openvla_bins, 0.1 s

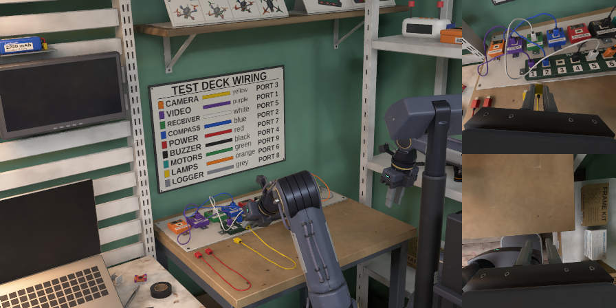R 503 148 1677, -7 88 47, 84 -20 50, 27. L 56 226 1746, -42 51 75, 89 5 46, 15. Base. Camera 821, -5 -95 -32

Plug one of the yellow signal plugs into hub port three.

128 128 128 128 128 128 63 128 120 126 112 148 157 0 128 128 128
